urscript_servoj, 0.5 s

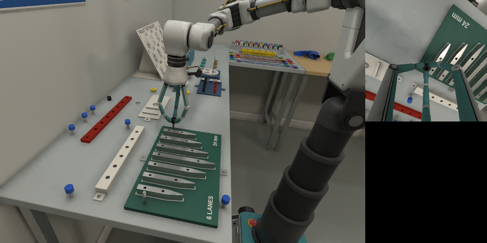R joints 69 33 -90 112 69 -86 -10, 497 -57 63, 0 0 -100, 1 100 0, 12, tips 0 -11 198, 10 7 199, -11 6 199. Torso joints 474. Base. Camera 378 591 473, 11 -84 -54, -98 -17 7
servoj([1.1995, 0.5784, -1.5674, 1.9604, 1.2041, -1.5066, -0.1719])
rq_move(238)
set_thumb([0.000, -0.011, 0.198])
set_index([0.010, 0.007, 0.199])
set_middle([-0.011, 0.006, 0.199])
set_torso([0.474])
set_base([0.000, 0.000, 0.0000])

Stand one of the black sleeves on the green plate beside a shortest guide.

servoj([1.1785, 0.5734, -1.5799, 1.9435, 1.1789, -1.4876, -0.1774])
rq_move(255)
set_thumb([0.000, 0.000, 0.195])
set_index([-0.006, 0.000, 0.193])
set_middle([0.007, -0.004, 0.191])
